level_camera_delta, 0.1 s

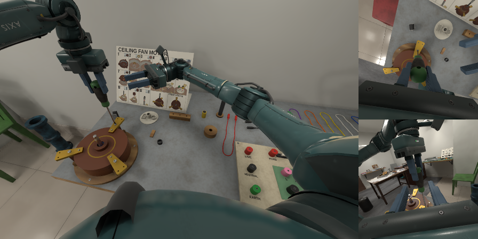R -178 253 438, -89 0 -45, -45 -1 89, 48. L -272 254 391, 0 100 0, 100 0 -5, 32. Base. Head -18 46. Camera 506, 0 72 70, 100 0 0

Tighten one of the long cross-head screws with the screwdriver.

R500500501500500500500 L500498502500462499468 B500500500
